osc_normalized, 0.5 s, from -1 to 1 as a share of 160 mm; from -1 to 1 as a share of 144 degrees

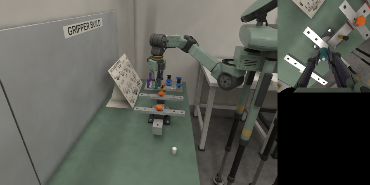R 627 176 218, 0 0 -100, -61 -79 0, 24. Base. Camera 389 1102 644, 31 -84 -45, -94 -35 -1

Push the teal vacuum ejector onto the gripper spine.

[-0.241, 0.374, -0.307, 0.000, 0.001, 0.016, 0.78, 0.000, 0.000, 0.000]
